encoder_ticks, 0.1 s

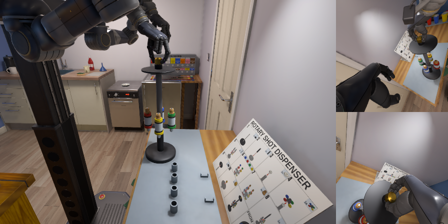R joints 16 111 -74 106 78 -111 105, 421 -33 475, 1 0 -100, 94 -34 0, 23, tips 15 28 124, 24 66 125, 6 67 125, -10 43 56, -22 42 51. L joints 68 97 -48 108 103 -91 13, 410 216 532, 0 0 -100, -82 57 0, 44, tips 15 -17 124, 23 -76 125, 7 -76 125, -10 -40 66, -22 -39 60. Torso joints 786. Base. Camera 485 -735 565, -3 91 -42, 100 3 0
2232,3308,1201,3254,2935,786,3241,23,15,28,124,24,66,125,6,67,125,-10,43,56,-22,42,51,2817,3147,1505,3279,3224,1015,2194,44,15,-17,124,23,-76,125,7,-76,125,-10,-40,66,-22,-39,60,786,0,0,2048

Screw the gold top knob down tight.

2233,3307,1201,3254,2935,787,3239,8,15,34,123,23,63,125,6,64,124,-10,44,55,-21,42,51,2817,3146,1504,3278,3223,1015,2194,44,15,-17,124,23,-76,125,7,-76,125,-10,-40,66,-21,-39,60,786,0,0,2048
